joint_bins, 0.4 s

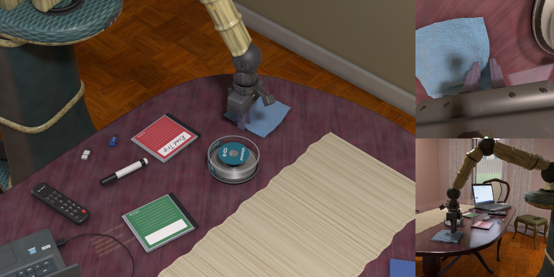R joints -4 66 3 86 -6 28 15, 609 51 13, 1 -1 -100, -9 -100 0, 19. Torso joints 718. Camera 1182 -1213 1328, -34 62 -71, 88 48 0

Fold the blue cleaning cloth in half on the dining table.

126 128 128 128 129 128 129 20 128
